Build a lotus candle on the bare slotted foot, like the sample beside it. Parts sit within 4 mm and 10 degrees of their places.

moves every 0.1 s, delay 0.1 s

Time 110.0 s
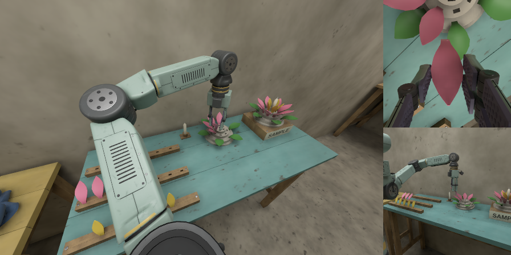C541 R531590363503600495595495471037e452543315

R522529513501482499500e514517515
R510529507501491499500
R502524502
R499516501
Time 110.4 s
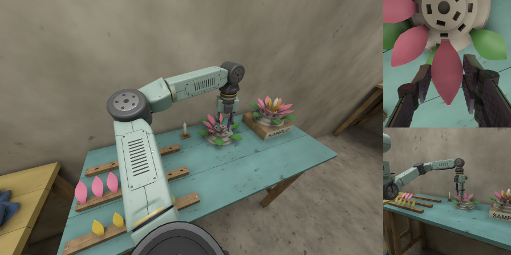C541 R539600367505600496600495493037e460549322

R499511500500500500500
R500505500
hold
hold
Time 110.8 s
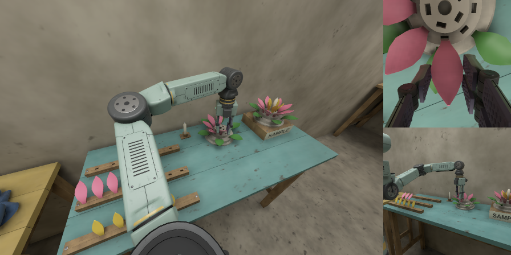C541 R539604367505600496600495493037e459551323

R500501501501500499500
R500503501502499499500
R499505501501499499500
R500506501
R500506501
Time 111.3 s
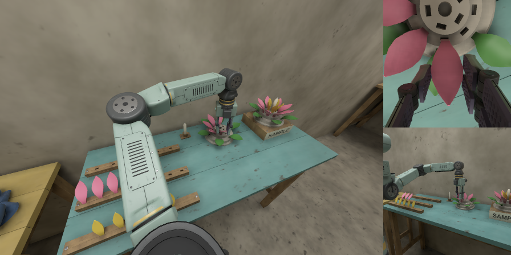C541 R539605368506600498600494494037e458551322

R500505500
hold
hold
hold
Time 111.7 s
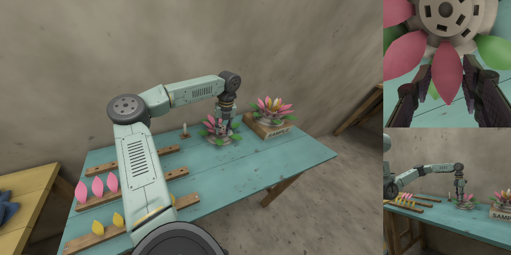C541 R539607368506600497600493494037e458552323

R500503500
R500505500
R500506500
R500504500
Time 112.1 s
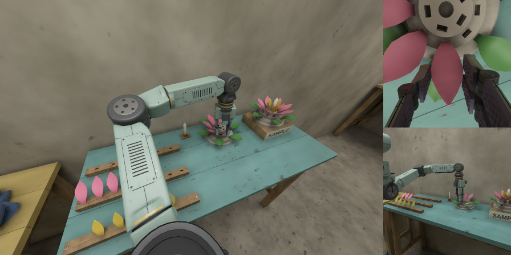C541 R539608368506600497600493494037e458553323

R500503500
R500502500500500500503
hold
R500500500
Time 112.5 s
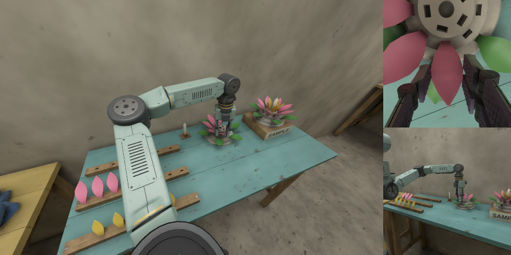C541 R539609368506600497600493494040e458553323

R501495500
R501490500
R500483500
R498477499500501500500
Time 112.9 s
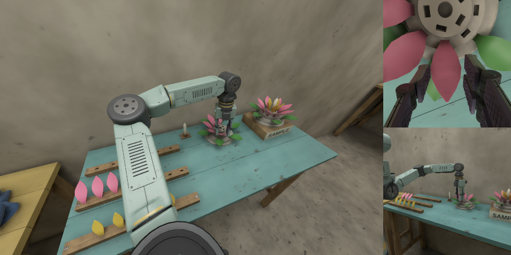C541 R539607368506600497600493494041e458553323

R493480497500505500500
R486486493500510500500
R472493485500519500500
R457497478501528501500
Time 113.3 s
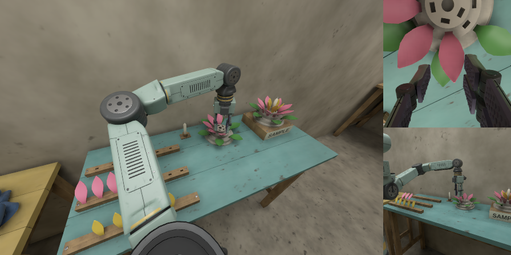C541 R535600366506600497598493484041e457550321

R446500472501536501500
R443500470500539501500
R439501468500541501500
R439500468500542501500e455507456
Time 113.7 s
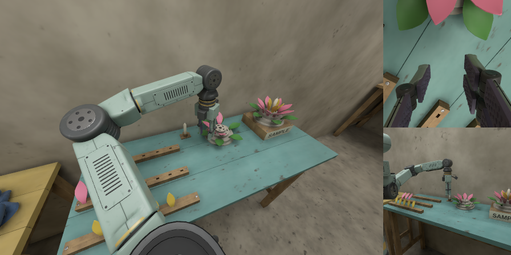C541 R514599354503600496578495438041e439553310

R438500468500542501500e458505451
R438500468500542501500e462499444
R440501468500541500500e467494438
R439500468500542500500e471496435
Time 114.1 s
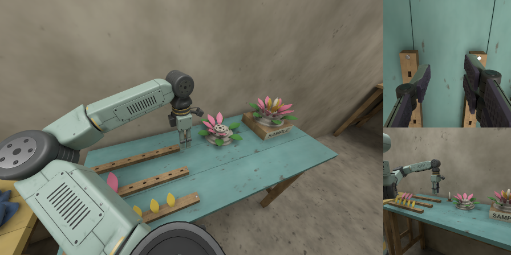C541 R489599341500600497531497405041e422556290

R439500468501542500500e476499432
R439501468501542500500e482500430
R438500467500543500500e488496427
R440500468500541500500e493504434
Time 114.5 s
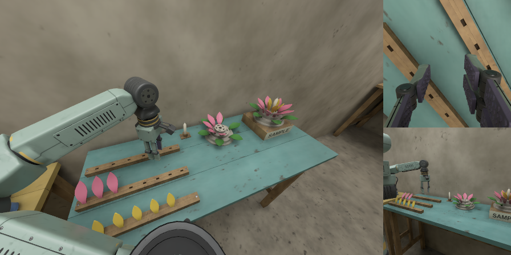C541 R464599328500600499472499404041e411555261

R439500468500542500500e498505435
R440501469500541500500e504501439
R444500471500539500500e508497445
R452501475500534500500e508500458
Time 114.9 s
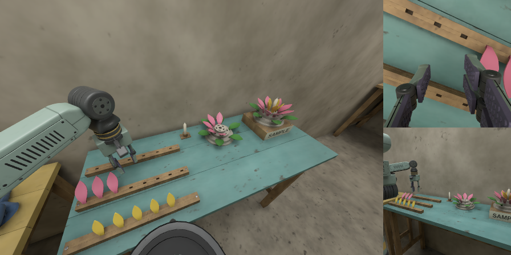C541 R439600315500600500424500435041e410556234

R464506482500525500500e505507472
R477512489500515500500
R490521495500508501500
R497526499
